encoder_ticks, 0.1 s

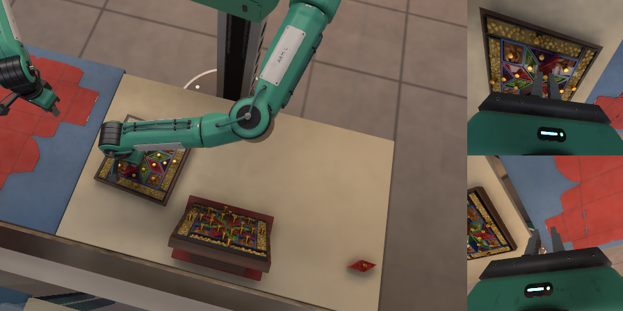R joints 83 66 -107 103 -98 68 -136, 532 -406 152, 0 0 -100, -8 -100 0, 24. L joints 70 -4 -99 63 75 -74 76, 578 -129 76, -1 0 -100, 9 -100 0, 10. Torso joints 789. Base. Camera 806 247 1139, -33 -7 -94, -35 93 5
2997,2794,826,3216,929,2817,497,24,2841,2002,920,2766,2901,1201,2914,10,789,0,0,2048

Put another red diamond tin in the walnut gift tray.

2997,2794,826,3216,929,2817,497,24,2835,1999,919,2758,2897,1206,2911,0,789,0,0,2048
